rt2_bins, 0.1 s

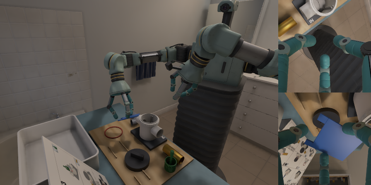R 588 -216 169, 20 43 -88, -59 77 24, 64, tips 0 -38 146, 36 19 147, -36 20 147. L 465 -38 284, -11 -41 -90, -23 -88 43, 34, tips 0 25 147, 22 -12 146, -22 -12 146. Base. Camera 1000 179 525, -73 -56 -40, -62 78 3

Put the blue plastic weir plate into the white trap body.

0 120 133 131 143 137 115 168 128 128 128 128 128 128 128 128 128 131 123 128 128 128 129 193 128 128 128 128 128 128 128 128 128 128 128 128
